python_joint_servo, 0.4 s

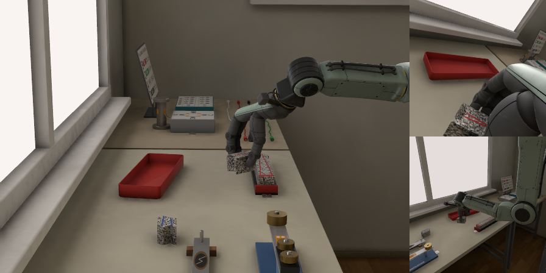R joints 5 -8 104 -40 -74 76, 489 -159 124, 17 -9 -98, 26 -96 13, 35, tips 19 27 149, 31 81 150, 8 82 150, -13 52 67. Torso joints 828. Base. Camera 1089 1309 544, -31 -92 -23, -95 32 1
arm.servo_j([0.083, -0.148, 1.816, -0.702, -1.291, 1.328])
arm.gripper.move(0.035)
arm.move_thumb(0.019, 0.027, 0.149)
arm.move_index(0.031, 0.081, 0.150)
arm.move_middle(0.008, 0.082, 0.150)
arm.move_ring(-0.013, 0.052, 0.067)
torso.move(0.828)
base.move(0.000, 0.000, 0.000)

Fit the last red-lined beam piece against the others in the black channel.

arm.servo_j([0.411, -0.226, 1.900, -0.441, -1.016, 0.846])
arm.gripper.move(0.021)
arm.move_thumb(0.021, 0.045, 0.145)
arm.move_index(0.030, 0.073, 0.148)
arm.move_middle(0.008, 0.074, 0.148)
